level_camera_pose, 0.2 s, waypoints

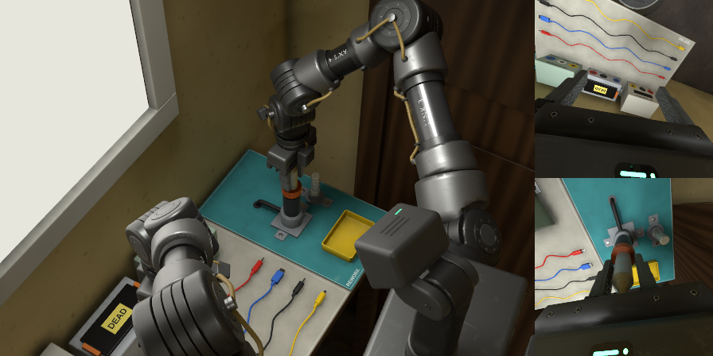R 16 1439 1171, 0 100 0, 59 0 81, 34. L -178 1236 737, 0 100 0, -41 0 -91, 110. Camera 1591, -2 78 63, 100 2 0
R504860543500600500559500581034 L455809434500600500459500409110

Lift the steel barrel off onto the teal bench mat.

R504860543501600500591500542034
